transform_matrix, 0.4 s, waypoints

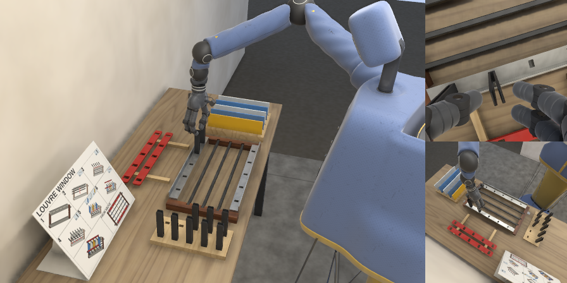R 827 -126 172, -4 8 -100, -5 100 8, 35, tips 0 -28 176, 15 29 178, -15 30 177. Base. Camera -242 1155 1213, 51 -66 -55, -78 -62 3
matrix: -0.998 -0.050 -0.038 0.827 -0.052 0.996 0.076 -0.126 0.034 0.077 -0.996 0.172; gripper: 0.035; thumb: 0.000 -0.028 0.176; index: 0.015 0.029 0.178; middle: -0.015 0.030 0.177
base: 0.000 0.000 0.000

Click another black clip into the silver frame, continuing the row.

matrix: -0.998 -0.049 -0.040 0.780 -0.052 0.996 0.070 -0.070 0.037 0.072 -0.997 0.212; gripper: 0.034; thumb: 0.000 -0.028 0.177; index: 0.015 0.027 0.178; middle: -0.015 0.028 0.178
base: 0.000 0.001 -0.001
